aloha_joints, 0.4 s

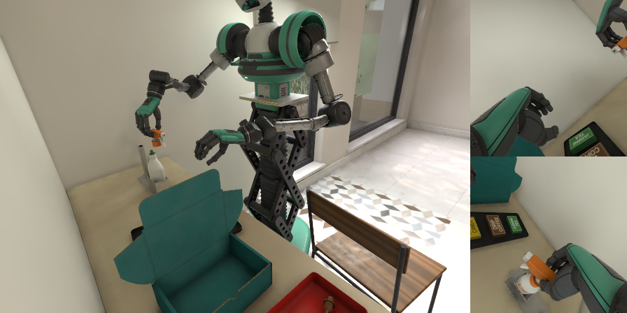R joints 41 31 -41 100 38 -76 20, 531 -104 263, -2 0 -100, 92 38 -2, 19, tips 16 30 124, 21 64 125, 4 62 125, -12 59 122, -27 60 110. L joints -15 22 -1 116 40 -18 -19, 495 210 241, 68 -19 -71, -68 20 -71, 30, tips 15 -24 125, 21 -69 125, 4 -69 125, -13 -69 121, -27 -71 109. Torso joints 426. Base. Camera 847 852 571, -54 -73 -42, -78 62 -7
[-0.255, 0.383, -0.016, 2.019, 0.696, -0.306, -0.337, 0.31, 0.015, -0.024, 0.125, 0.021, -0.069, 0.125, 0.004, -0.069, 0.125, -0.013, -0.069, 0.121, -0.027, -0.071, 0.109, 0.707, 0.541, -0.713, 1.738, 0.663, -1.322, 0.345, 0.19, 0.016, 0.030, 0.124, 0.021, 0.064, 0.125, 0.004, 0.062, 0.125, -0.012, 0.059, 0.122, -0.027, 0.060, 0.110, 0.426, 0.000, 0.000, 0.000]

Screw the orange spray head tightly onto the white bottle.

[-0.257, 0.384, -0.015, 2.022, 0.697, -0.307, -0.336, 0.31, 0.015, -0.024, 0.125, 0.021, -0.069, 0.125, 0.004, -0.069, 0.125, -0.013, -0.070, 0.122, -0.027, -0.072, 0.109, 0.729, 0.542, -0.695, 1.654, 0.694, -1.271, 0.277, 0.04, 0.017, 0.050, 0.117, 0.020, 0.051, 0.121, 0.004, 0.058, 0.123, -0.012, 0.056, 0.121, -0.027, 0.060, 0.110, 0.426, 0.000, 0.000, 0.000]
